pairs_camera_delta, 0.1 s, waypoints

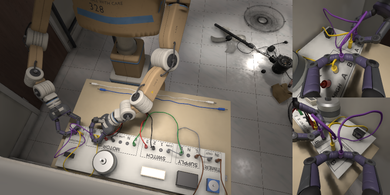R -343 165 860, 48 86 20, -82 51 -25, 7, tips 0 -13 130, 0 11 131. L -258 176 844, -77 52 37, -34 -82 46, 7, tips 0 13 130, 0 -11 131. Base. Camera 890, -4 -45 -89

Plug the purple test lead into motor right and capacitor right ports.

R: position x=-1 y=+5 z=+16 rotation rx=+0.2 ry=+0.0 rz=+0.0 grip=-7 thumb thumb_x=+0 thumb_y=+19 thumb_z=-14 index index_x=+0 index_y=-30 index_z=-23 | L: position x=+3 y=+6 z=+15 rotation rx=+0.2 ry=-0.1 rz=-0.1 grip=-7 thumb thumb_x=+0 thumb_y=-19 thumb_z=-15 index index_x=+0 index_y=+30 index_z=-24 | base forward=+0 left=+0 turn_left=+0.0
